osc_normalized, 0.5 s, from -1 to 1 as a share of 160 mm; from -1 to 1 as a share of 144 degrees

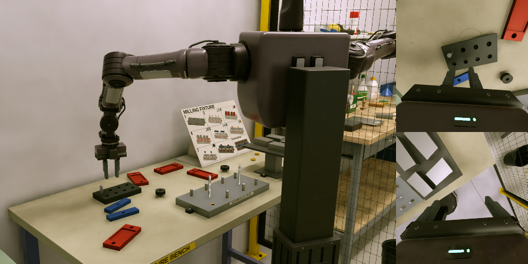R 458 -389 1112, 0 0 -100, 0 -100 0, 110. L 466 497 948, 1 0 -100, 15 -99 0, 30. Base. Camera -1029 650 1500, 92 -31 -25, -31 -95 1

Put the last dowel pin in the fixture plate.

[0.000, 0.000, 0.000, 0.000, 0.000, 0.000, -1.00, 0.102, 0.226, -0.097, 0.001, 0.003, 0.000, 0.45, 0.000, 0.000, 0.000]
